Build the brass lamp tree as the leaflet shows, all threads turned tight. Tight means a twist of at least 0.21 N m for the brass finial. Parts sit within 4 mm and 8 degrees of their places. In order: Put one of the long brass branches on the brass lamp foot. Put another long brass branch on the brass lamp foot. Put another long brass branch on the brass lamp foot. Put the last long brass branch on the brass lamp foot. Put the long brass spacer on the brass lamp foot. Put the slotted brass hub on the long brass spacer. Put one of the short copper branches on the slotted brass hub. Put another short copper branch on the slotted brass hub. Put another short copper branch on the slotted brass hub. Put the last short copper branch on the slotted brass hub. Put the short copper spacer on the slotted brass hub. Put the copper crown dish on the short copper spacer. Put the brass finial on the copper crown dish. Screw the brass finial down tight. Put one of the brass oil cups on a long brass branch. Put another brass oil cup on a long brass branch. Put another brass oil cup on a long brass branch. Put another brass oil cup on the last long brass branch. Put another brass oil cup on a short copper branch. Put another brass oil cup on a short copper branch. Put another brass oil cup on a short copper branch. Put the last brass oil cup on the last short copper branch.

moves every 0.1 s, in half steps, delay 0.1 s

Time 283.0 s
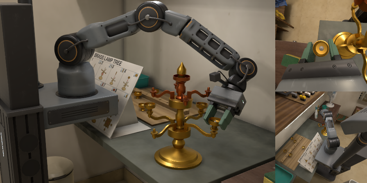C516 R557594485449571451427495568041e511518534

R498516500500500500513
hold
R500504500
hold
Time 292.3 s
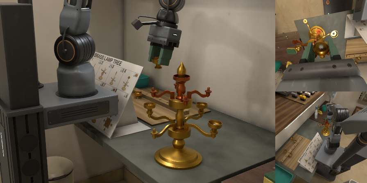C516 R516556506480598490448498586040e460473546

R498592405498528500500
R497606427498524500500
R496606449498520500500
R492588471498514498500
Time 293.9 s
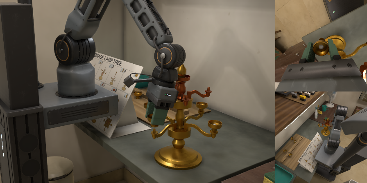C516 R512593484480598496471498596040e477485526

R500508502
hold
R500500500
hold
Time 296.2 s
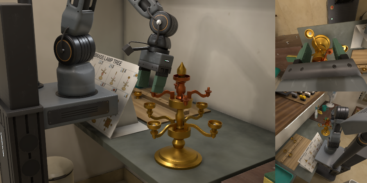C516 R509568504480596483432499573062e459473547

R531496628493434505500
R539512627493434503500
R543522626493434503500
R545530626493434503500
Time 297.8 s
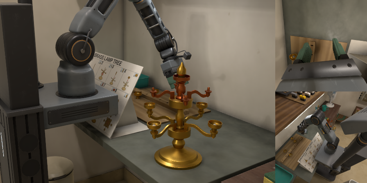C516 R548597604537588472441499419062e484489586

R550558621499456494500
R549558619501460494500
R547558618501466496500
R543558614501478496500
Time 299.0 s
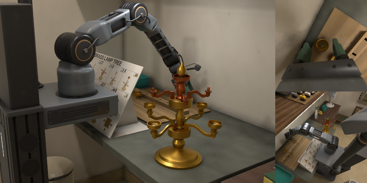C516 R565618648548587486471501404062e494521609

R500522500
R500532500
R500536500
R500532500
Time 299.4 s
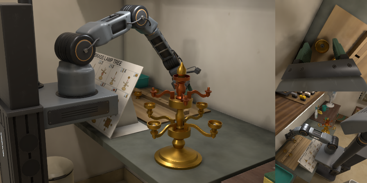C516 R565624648548587486471501404062e496525610

R500524500
R500512500
hold
hold
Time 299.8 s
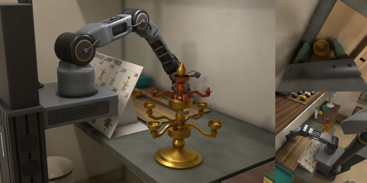C516 R565627648548587486471501404062e496528610

R500500500498500500460
R500500500498500500460
R500500500500500500460
R500500500500500500460
R500500500500500500460
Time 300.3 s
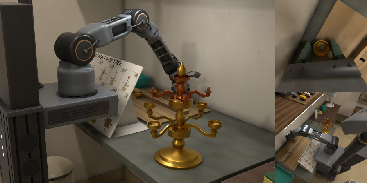C516 R565627648548586486471500404044e496528610

R500500500500500500460
hold
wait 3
R498480498
R493456495500504500500
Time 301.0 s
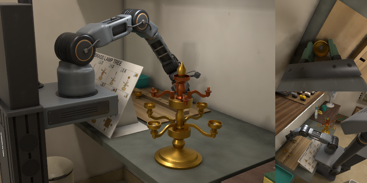C516 R565627648548586486471500404040e496527610

R475428480500510498500
R453414462500516500500
R440408444498520500500
R432410429498524500500
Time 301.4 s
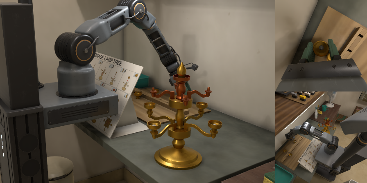C516 R558612643548586483464501407040e490509606

R430418416498526500500
R431422410498528500500
R436428405498528500500
R441430400498530500500
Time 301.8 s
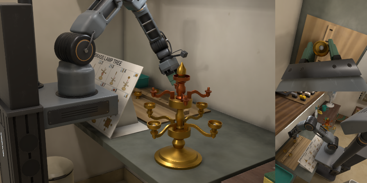C516 R544595626544586474448501415040e479490594

R446432393498530502500
R451434387496530501500
R457438384496532499500
R462440381498532500500
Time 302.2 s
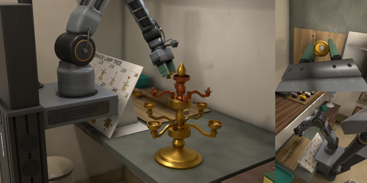C516 R533582603538585464432500427040e468478579

R470444378498530500500
R477448375496530499500
R487452373496530501500
R495454372498530502500
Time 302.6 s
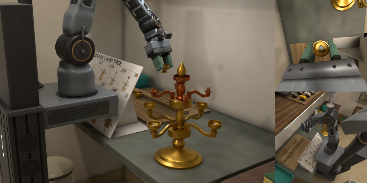C516 R527570578530585456418500443040e457472565

R504460371498528500500
R510468370496526499500
R519478373496524499500
R526488385496522499500
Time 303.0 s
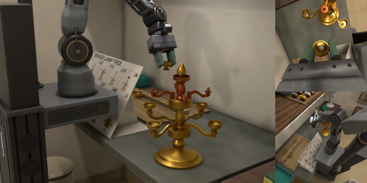C516 R528563552521584451408499460040e452471559

R524504413498518500500
R517514444498512500500
R509512471
hold
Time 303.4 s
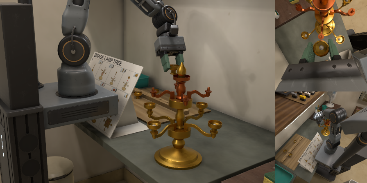C516 R532564536515584448405499470040e456472558

hold
hold
R506502487
R510504473
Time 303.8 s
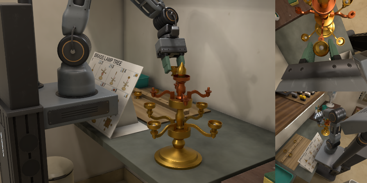C516 R532564535515584447404499470040e458472557

R510510473
R506514485
R503516494
R500514498
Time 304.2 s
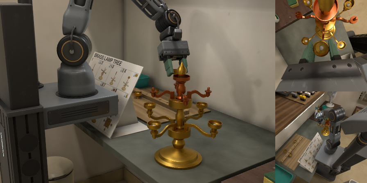C516 R534567530515584447404499471040e461473557

R500508498
hold
R500500500
hold
hold
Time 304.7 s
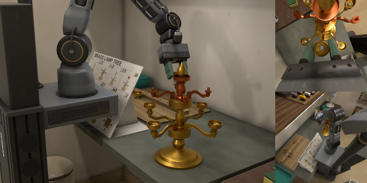C516 R534569530515584447404499471040e462473557

R500508500
R500514500500500502514
R500512500
R500504500500500500500
hold
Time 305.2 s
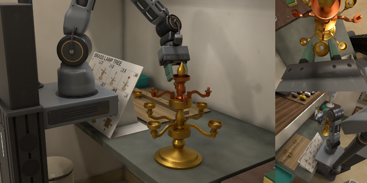C516 R534570530515584447404498471040e463473557

hold
hold
hold
hold
R495500519
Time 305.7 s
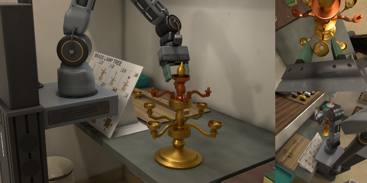C516 R534571530515584447404498471054e463473557

R490500541
R486502563500494500500
R486506577502488500508
R491512600504478503500
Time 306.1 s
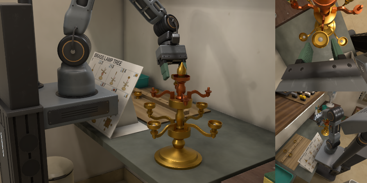C516 R532571540516584448405498468054e461473559

R494518618506468503500
R496524631508460503500
R496528633510456503500
R494530633509454505500
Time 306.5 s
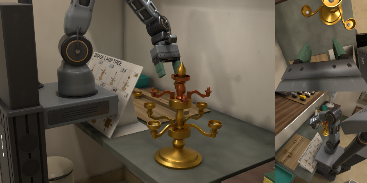C516 R531575564526586456415499447062e461473565

R492534634507452505500
R488534634507452505500
R483536635509450507500
R479536634509448509500
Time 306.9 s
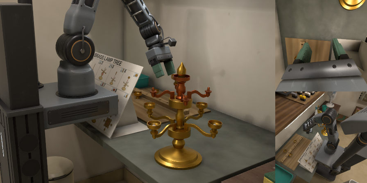C516 R528581592535589470438499422062e465476574

R476538632507448509500
R474540632505446509500
R470542631505446509500
R466544628505448509500
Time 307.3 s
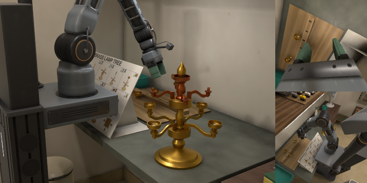C516 R523589619538592487470498404062e468480586

R462544628505448509500
R459546625505448509500
R457548621502450510500
R454552616500452510500
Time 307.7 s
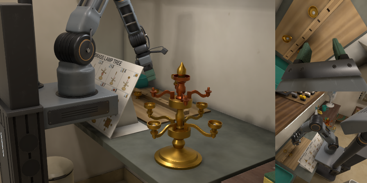C516 R515598645534594502507499400062e469488599

R450558614501454508500
R450562602501458506500
R454564586501462506500
R467558560499472506500
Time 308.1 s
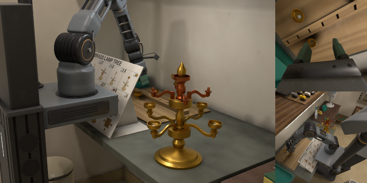C516 R505610667527596510537500407062e468500613

R481546533499480504500
R494526513
R499508504
hold
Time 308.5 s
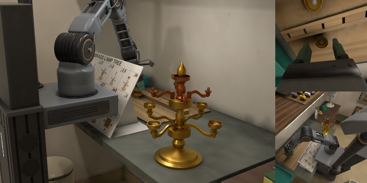C516 R501618673523596512548500412062e468505617

R500500500
R500502500
R500510500
R502522500
R502532500
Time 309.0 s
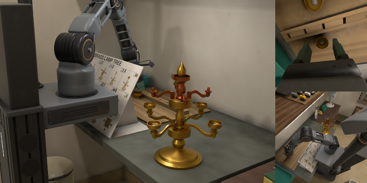C516 R501620673523596513548500412062e469507618

R500534500
R500532500
R500524500
R500512498
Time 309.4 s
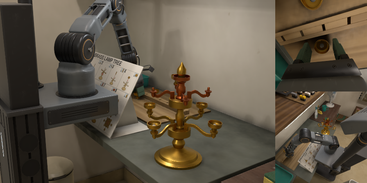C516 R501626673523596513548500412062e470511620

hold
R500500500
R500500500500500500460
R500500500500500500460
R500500500500500500460
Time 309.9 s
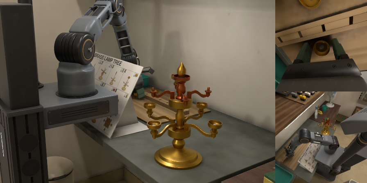C516 R501627673523596513548500412062e470512620

hold
hold
R500500500500500500460
R500500500500500500460
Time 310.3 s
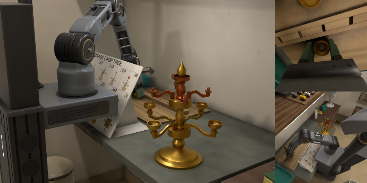C516 R501627673523596513548500412041e470512620

R500500500500500500490
R500500500500500500490
R500500500500500500490
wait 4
R500480498500502500500
R503456490500506500500
R513430468500514500500
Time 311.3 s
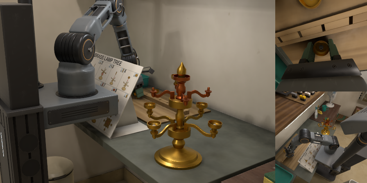C516 R501625673524596513547500412040e469509619

R521418443500522500500
R529414419500528500500
R533420404498532500500
R539426393498536502500
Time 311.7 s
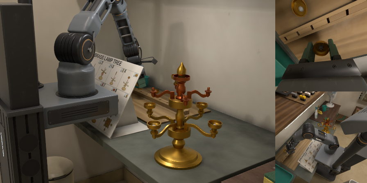C516 R505611663525596510534501406040e469497610

R539432389498536502500
R540438387498536500500
R540440385496538499500
R540444383496540499500
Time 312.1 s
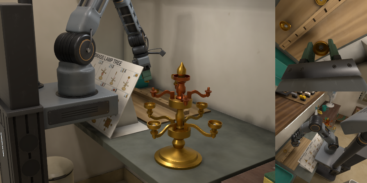C516 R513596640526597503510500401040e468484593

R540446383498540502500
R541448381498540502500
R541450379498542500500
R541452379496542499500
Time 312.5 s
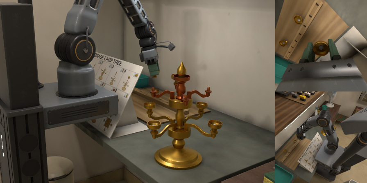C516 R522584613525597494479499402040e464476575

R543452379496542501500
R543456379498542502500
R543458377498542500500
R541460377498540500500
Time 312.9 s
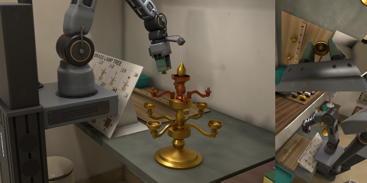C516 R531575588521597486451498413040e461473565

R541460377498540502500
R541464377498540502500
R543466375498540502500
R544470373498538502500
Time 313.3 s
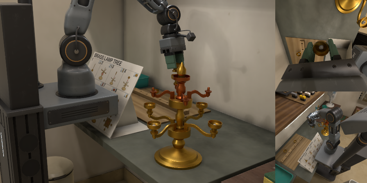C516 R539567563515597481428497430040e462473559

R541474375498536502500
R542478373498536500500
R542484373498536500500
R541494377498532502500
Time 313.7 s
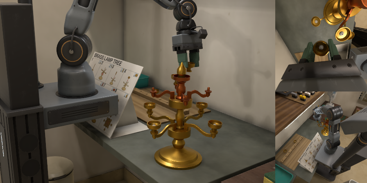C516 R548562537509597477413496451041e470475554

R539506389498528502500
R529516417498522500500
R518522446498516500500
R508516473
